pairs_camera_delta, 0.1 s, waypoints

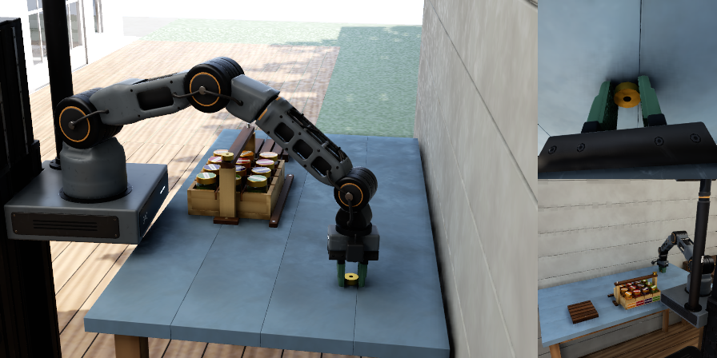R 163 195 1446, -1 94 35, 100 1 0, 28. Base. Camera 1492, 1 -94 -34

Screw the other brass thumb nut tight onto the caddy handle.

position x=-4 y=-21 z=+2 grip=-8 | base forward=+0 left=+0 turn_left=+0.0
